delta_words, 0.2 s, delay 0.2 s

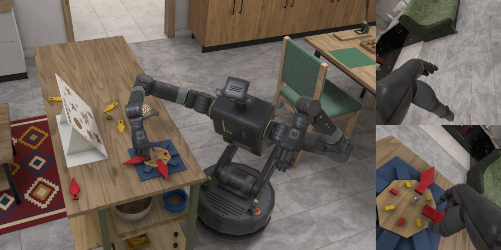R -141 1275 1317, 0 100 0, 37 0 -93, 27, tips 16 19 124, 15 78 125, 6 44 73, -10 41 64, -21 39 57. L 421 1020 1068, 0 100 0, 54 0 84, 96, tips 15 12 123, 21 -106 124, 4 -106 125, -13 -107 122, -28 -104 102. Base. Camera 2103, 3 63 77, 100 -5 0

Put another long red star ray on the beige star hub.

R left 62 up 41 away 26 cw 17 close 1t500500500i500498501m500500501r500500502l500500502 L right 0t500500500i500500500m500500500 B500500500
